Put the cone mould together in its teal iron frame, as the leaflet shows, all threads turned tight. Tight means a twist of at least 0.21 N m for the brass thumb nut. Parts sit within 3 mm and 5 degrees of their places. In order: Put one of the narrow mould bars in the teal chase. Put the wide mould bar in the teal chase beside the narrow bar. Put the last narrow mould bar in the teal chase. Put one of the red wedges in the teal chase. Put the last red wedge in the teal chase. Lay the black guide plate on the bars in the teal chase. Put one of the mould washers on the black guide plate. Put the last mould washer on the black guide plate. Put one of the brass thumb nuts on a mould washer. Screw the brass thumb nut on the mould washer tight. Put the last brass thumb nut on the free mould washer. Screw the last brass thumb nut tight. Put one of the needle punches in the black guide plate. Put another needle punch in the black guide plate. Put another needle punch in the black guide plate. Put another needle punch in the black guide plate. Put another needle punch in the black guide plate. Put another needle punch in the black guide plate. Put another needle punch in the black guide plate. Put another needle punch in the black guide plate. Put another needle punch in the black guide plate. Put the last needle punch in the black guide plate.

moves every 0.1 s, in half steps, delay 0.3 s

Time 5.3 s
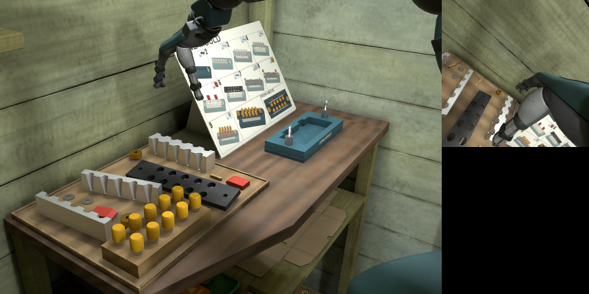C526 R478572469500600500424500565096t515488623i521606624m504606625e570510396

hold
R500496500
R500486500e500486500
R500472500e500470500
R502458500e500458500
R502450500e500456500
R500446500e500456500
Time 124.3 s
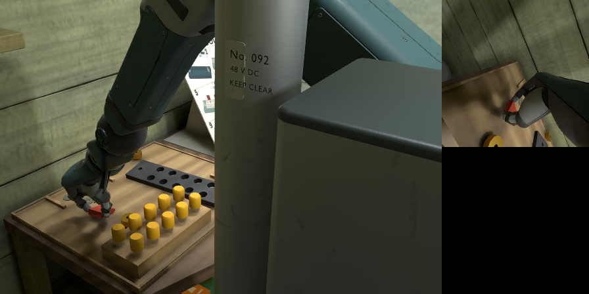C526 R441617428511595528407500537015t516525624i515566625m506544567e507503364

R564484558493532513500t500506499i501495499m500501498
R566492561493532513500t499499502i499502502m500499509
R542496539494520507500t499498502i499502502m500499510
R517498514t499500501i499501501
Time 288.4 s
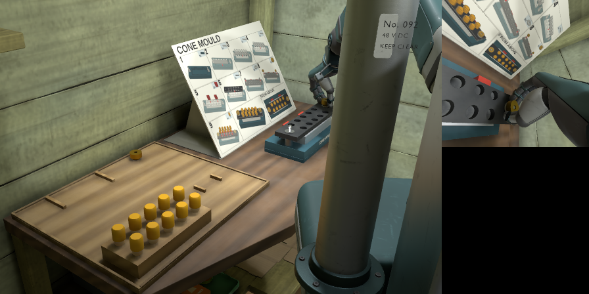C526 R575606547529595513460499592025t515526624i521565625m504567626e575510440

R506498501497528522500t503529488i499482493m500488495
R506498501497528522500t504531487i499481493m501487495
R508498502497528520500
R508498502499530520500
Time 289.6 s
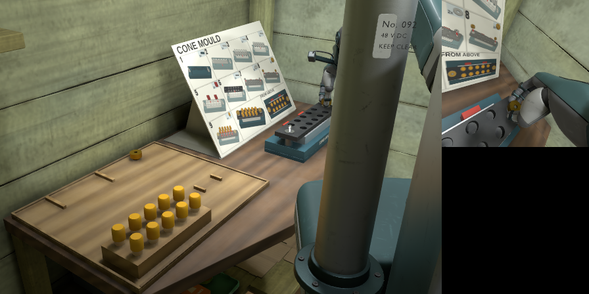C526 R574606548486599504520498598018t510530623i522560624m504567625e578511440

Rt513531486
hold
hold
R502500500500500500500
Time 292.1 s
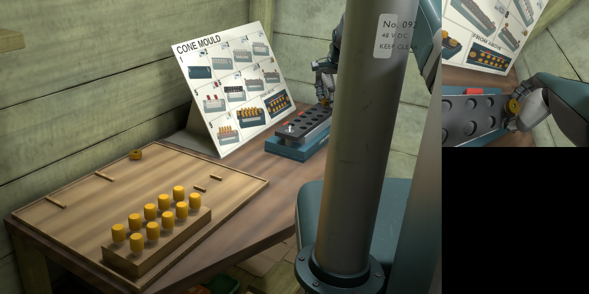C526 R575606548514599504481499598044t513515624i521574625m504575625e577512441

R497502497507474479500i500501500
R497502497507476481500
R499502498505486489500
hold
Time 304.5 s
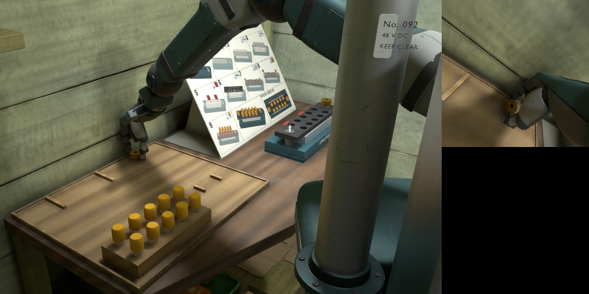C526 R449620492500600500430500572022t515521624i515572626m506543574e522517421

Rt500502499i500496499
Rt501508498i501491497m500500498
Rt501514496i502485495m500500497
Rt501516496i502485495m500500497
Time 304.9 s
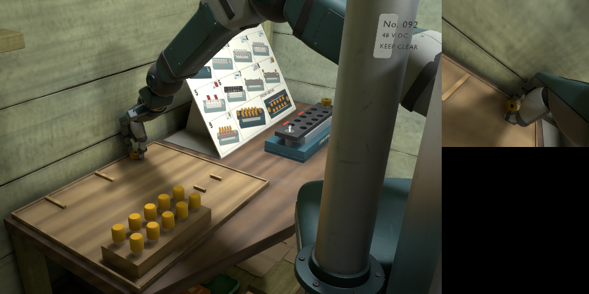C526 R449620492500600500430500572013t515527625i515567626m506543574e522517421

Rt501517495i502485495m500500497
R500496500m500500497
R500484500m500500497
R502468500t501516496m500500497
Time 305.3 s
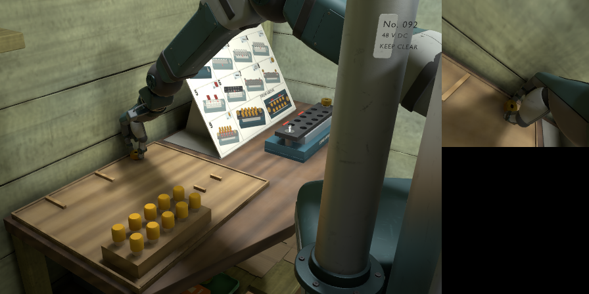C526 R449620492500600500430500572012t515527624i515565625m506544572e522517421

R509450496500502500500
R520442493t501515496m500500497
R548452479500504500500
R576466467500506500500m500500497
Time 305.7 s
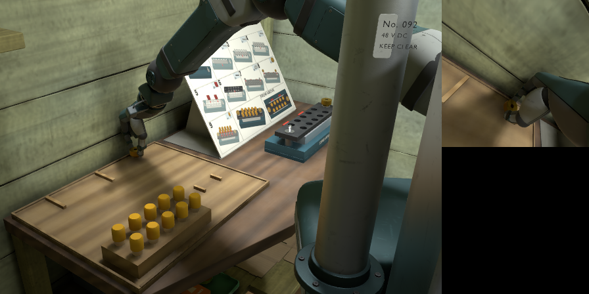C526 R449617492500600500430500572012t515528624i515565625m507544568e523515421

R592476458500506500500
R597482453498508500500
R599484454498508500500m500501499
R600484458499508498500
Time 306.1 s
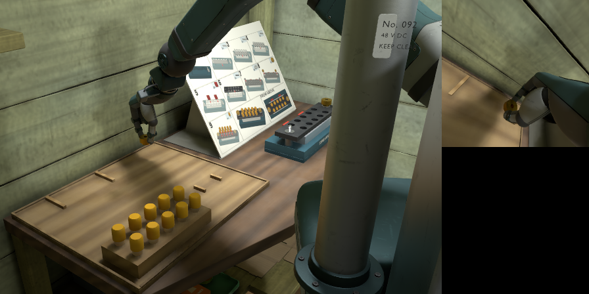C526 R458607488500600500432499574012t515528624i515565625m507544565e529502416

R605484472499512498500
R608484489498516500500
R605484515498518500500
R602484537499520498500
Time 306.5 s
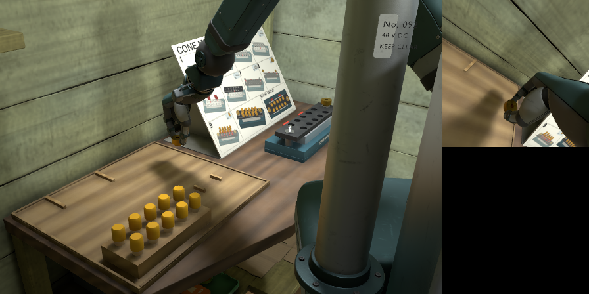C526 R479604478499600501437499577012t515528624i515565625m507545563e540489410

R601484549499522498500
R602484553500522500500
R602482553500522500500
R602482553500522500500
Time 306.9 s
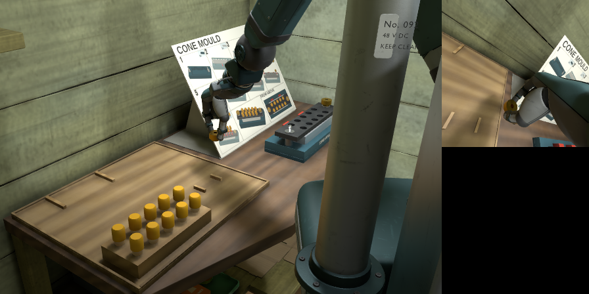C526 R500600480500600500447500585012t515528624i515565625m507545563e550482407

R602484553500522500500
R600486553500522500500
R597488552500520500500
R590494546500518498500
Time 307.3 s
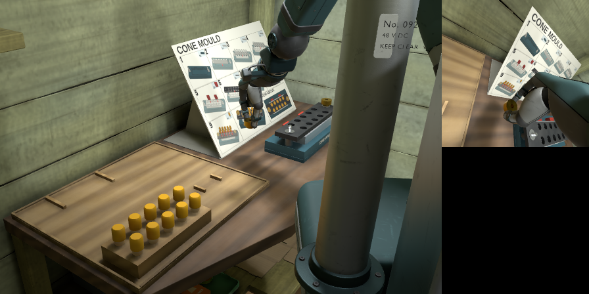C526 R520597490500600500462500592012t515528624i515565625m507545563e558480409

R562510531500512498500
R532526514500506500500
R511520505t500516496
R504508501
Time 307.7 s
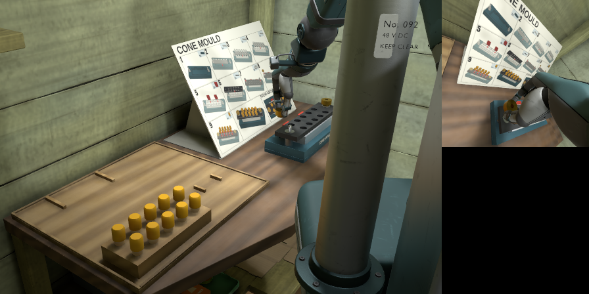C526 R539594501500600500476500597012t515528624i515565625m507545563e565481412

hold
hold
hold
hold
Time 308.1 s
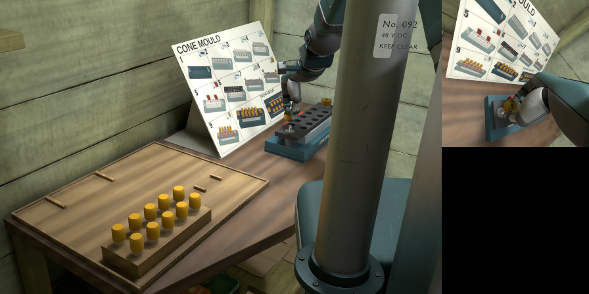C526 R543598503500600500479500598012t515528624i515565625m507545563e566483415

R502508500498500500500
R502516500
R502516500498500500500
R502512500498500500500
R500508500
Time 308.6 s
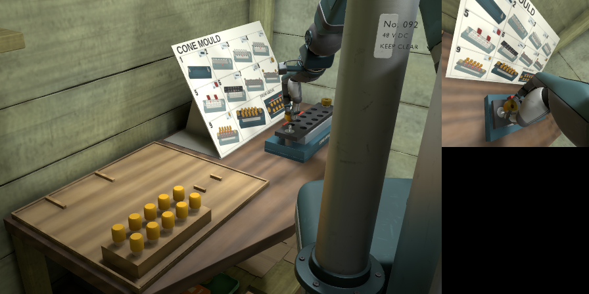C526 R543599503500600500479501598012t515528624i515565625m507545563e566483415

R500508500
hold
hold
hold
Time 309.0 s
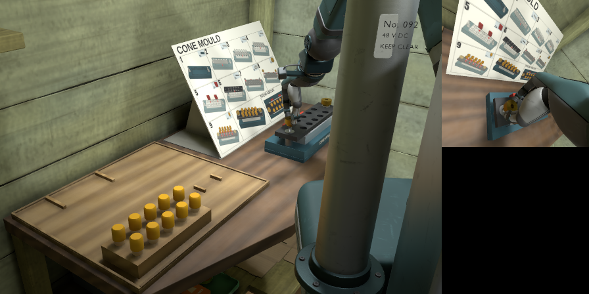C526 R544602503500600498479502598012t515528624i515565625m507545563e566484417

hold
hold
hold
R500508500500504502500
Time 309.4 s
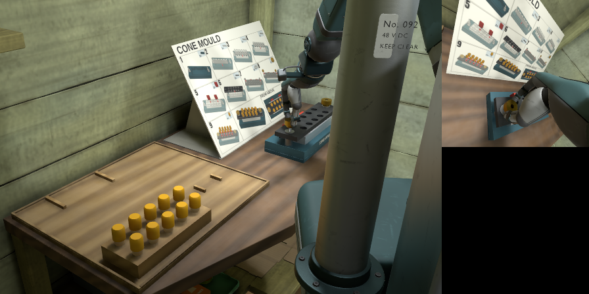C526 R544602503500600498479502598012t515527624i515565625m507545563e566485417

R500516500499506504500
R500512500499506504500
R500504500
R500502500500500500500
hold
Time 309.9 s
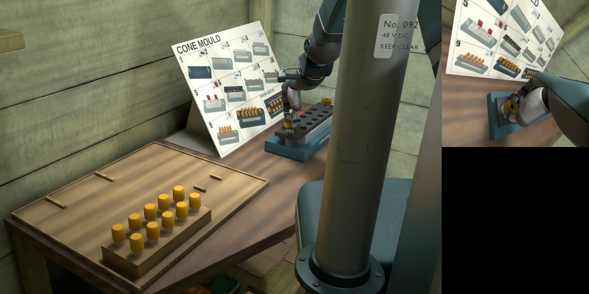C526 R543604503499600498481502598012t514527624i515565625m507545563e565485418

Rt501512497i502489497
Rt500504499i500496499
Rt500499500i500501500
Rt500497500i500503500
Rt500495500i500505500
Rt501487500i500514500m500499505
Rt501489500i500512500m500498507
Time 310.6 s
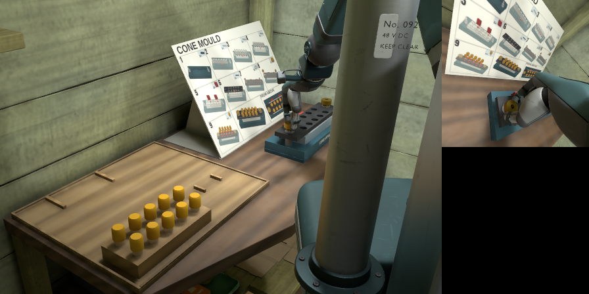C526 R543604503498600498482502598015t514526624i515566625m507545563e565486419

Rt501493500i500507500m500498507
Rm500500506
hold
Rt500501500m500501503
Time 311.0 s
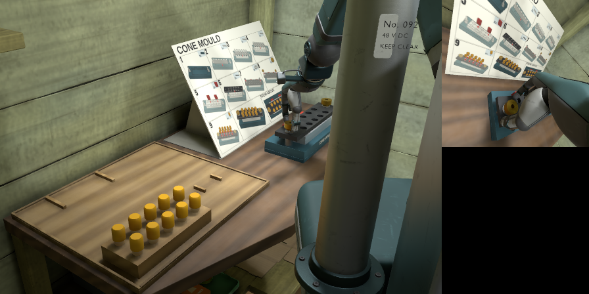C526 R543605503498600498482502598031t515514625i515579625m507543569e565486419

Rt500501500
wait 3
R490500489502494499500
R483502477505490497500
R491500469
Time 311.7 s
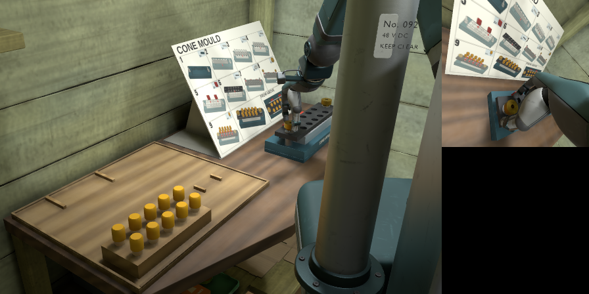C526 R543605503498600498482502598032t515514624i515579625m507544574e565486419

R505502468
R517500481500502500500
R521502491
R530502493498506500500
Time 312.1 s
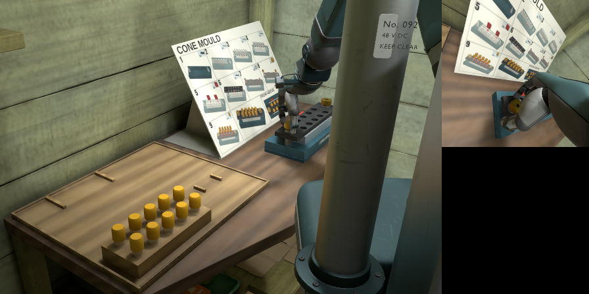C526 R541605499500600500478500598032t515514624i515579625m507544574e565484417

R536500488498506500500i499491500
R535500475500506500500i499487500
R526502461500504500500i500483500
R505502452498500500500i502482500
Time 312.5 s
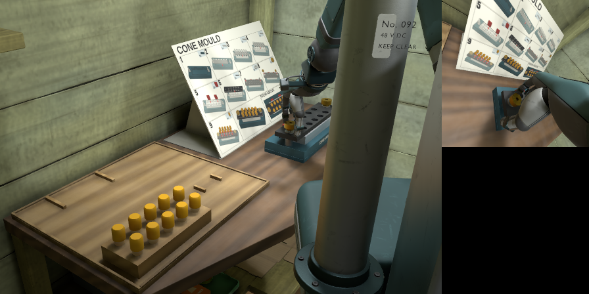C526 R545605497500600500479500598037t515514624i516589625m507544574e566483415

R480500456498494500500i503488499
R458500478500490500500i501501500
R446500502500488500500i500506501
R454502528i499507501
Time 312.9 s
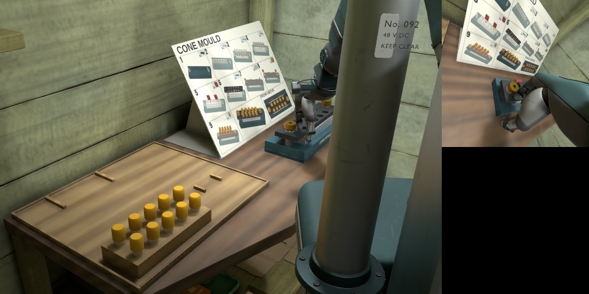C526 R550605490500600500482500598030t515514624i514575625m507544574e568480412

R474500547i500504500
R498500543500502500500
R518500529500504500500
R525498514502506500500
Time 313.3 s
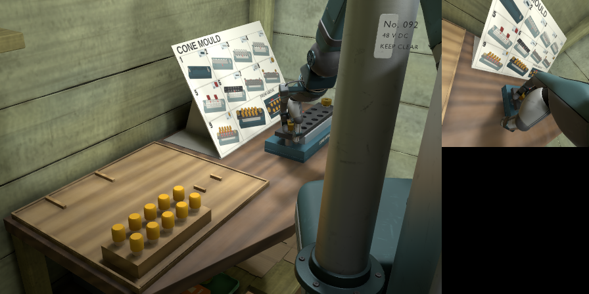C526 R541605489500600500475500597031t515515625i515577626m507544574e565481412

R530498505500506500500
R537500499500508500500i498499500
R541500491500508500500i498495500
R539500476500506500500i498489500
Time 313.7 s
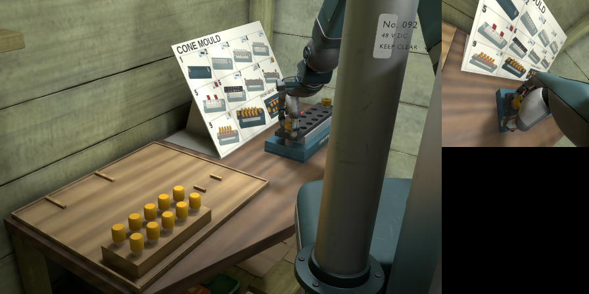C526 R542605496500600500477500597032t515515625i517581625m507544574e565483415

R530500460500504500500i498485500
R508500450500500500500i500483500
R480500454500494500500i502487499
R457502475498490500500i501499500
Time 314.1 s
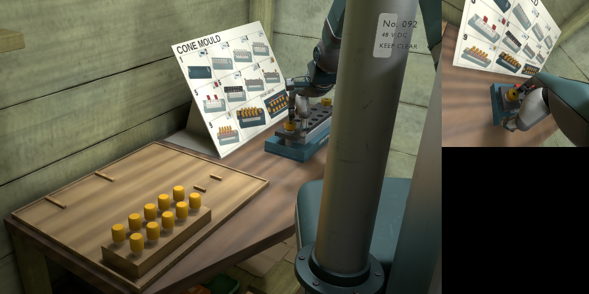C526 R548605495500600500482500598037t515514624i514590625m507544574e567482415

R446502502498488500500i501504500
R454500528500492500500i500506501
R473500545
R498500543500502500500
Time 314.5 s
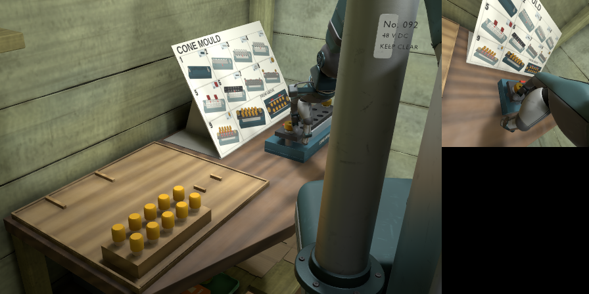C526 R546605487500600500479500598029t515514625i515573625m507544574e567480411

R517500531500506500500
R527498515
R530500503500506500500
R536500496500508500500
